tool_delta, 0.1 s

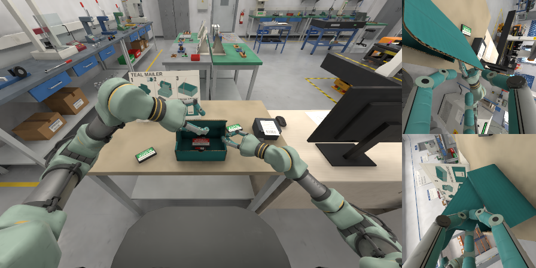R 119 453 427, -67 28 69, -39 66 -65, 4, tips 0 -6 147, 7 3 146, -14 9 150. L -5 305 355, 69 61 39, 20 -67 71, 54, tips 0 35 146, 30 -18 147, -30 -17 146. Base. Head 0 45. Camera 579, 0 71 70, 100 0 0

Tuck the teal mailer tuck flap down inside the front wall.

R501502501499500500496t500509495i492496496m514491492 L503500504500500500501t500500500i500500500m500499500 B500500500 E500500
